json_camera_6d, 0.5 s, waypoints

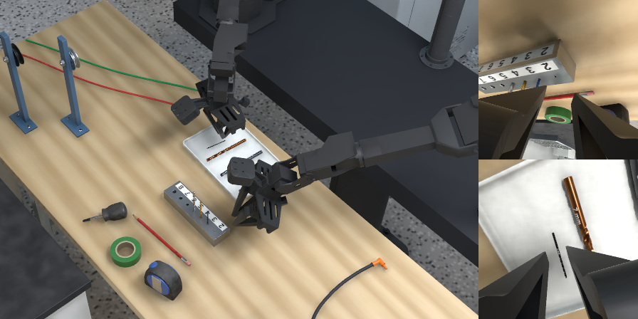R -42 -60 1793, -4 64 77, 52 67 -53, 15. L -7 116 1600, -64 50 58, 4 78 -63, 21. Camera 1383, 3 -64 -77
{"right": {"position": [-0.042, -0.060, 1.793], "rotation": [0.856, -0.379, 0.352, 0.516, 0.672, -0.531], "gripper": 0.015}, "left": {"position": [-0.007, 0.116, 1.600], "rotation": [0.763, 0.386, 0.518, 0.035, 0.775, -0.631], "gripper": 0.021}}

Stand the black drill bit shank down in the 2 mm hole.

{"right": {"position": [-0.041, -0.045, 1.812], "rotation": [0.853, -0.389, 0.349, 0.521, 0.675, -0.523], "gripper": 0.012}, "left": {"position": [-0.007, 0.116, 1.600], "rotation": [0.764, 0.387, 0.516, 0.034, 0.775, -0.631], "gripper": 0.021}}
